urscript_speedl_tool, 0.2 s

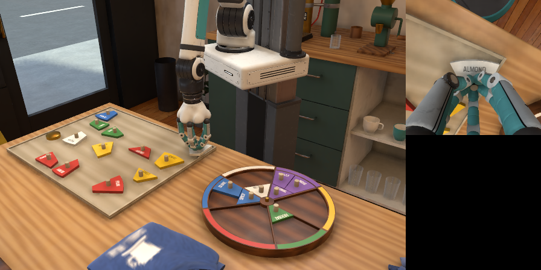R -38 599 1057, 3 100 -5, 34 -6 -94, 9, tips 0 -12 147, 12 -4 147, 8 11 147, -7 10 147, -10 -4 147. Base. Camera 637, -1 47 88, 100 3 0

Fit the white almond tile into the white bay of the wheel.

speedl(in_tool([0.000, 0.000, 0.000, 0.00, 0.00, 0.00]), a=5)
rq_move(255)
set_thumb([0.000, 0.023, -0.013])
set_index([-0.031, 0.012, -0.023])
set_middle([-0.017, -0.027, -0.020])
set_ring([0.015, -0.026, -0.020])
set_little([0.029, 0.010, -0.022])
set_base([0.000, 0.000, 0.00])
